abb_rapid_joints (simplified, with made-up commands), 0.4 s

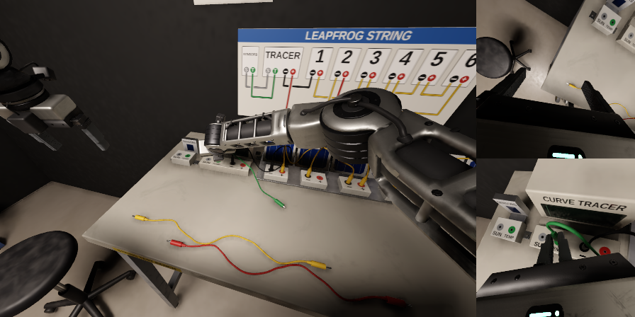R joints 98 -7 -121 60 66 -46 78, 639 79 77, 69 12 -71, 17 -98 0, 11. L joints 122 70 -107 96 96 -88 25, 470 390 219, 26 0 -97, 0 -100 0, 110. Torso joints 427. Base. Head 0 37. Camera 127 0 434, 80 0 -60, 0 -100 0
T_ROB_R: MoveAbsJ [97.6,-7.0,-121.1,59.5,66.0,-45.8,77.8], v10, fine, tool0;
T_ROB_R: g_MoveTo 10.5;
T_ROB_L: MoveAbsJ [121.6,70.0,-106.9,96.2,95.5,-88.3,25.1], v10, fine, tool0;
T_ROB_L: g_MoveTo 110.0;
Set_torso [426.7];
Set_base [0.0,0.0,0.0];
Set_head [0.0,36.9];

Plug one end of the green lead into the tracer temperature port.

T_ROB_R: MoveAbsJ [96.6,-6.9,-120.8,59.1,64.7,-45.9,78.0], v20, fine, tool0;
T_ROB_R: g_MoveTo 0.0;
T_ROB_L: MoveAbsJ [121.5,70.0,-106.9,96.3,95.5,-88.1,25.1], v10, fine, tool0;
